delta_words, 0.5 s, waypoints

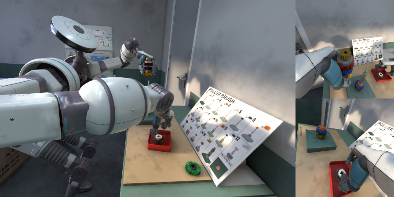R 79 367 566, -11 99 10, 65 0 76, 24, tips 24 28 133, 24 91 138, 9 54 92. L 7 137 924, 5 85 -52, -100 0 -9, 47, tips 21 -24 153, 30 -92 155, 6 -92 154. Base. Camera 1262, 2 33 94, 100 -5 0

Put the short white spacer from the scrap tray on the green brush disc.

R down 20 near 1 tipright 1 close 5t500502500i501496496m500500500 L up 1 close 15t503464490i499524494m501513497 B500500500
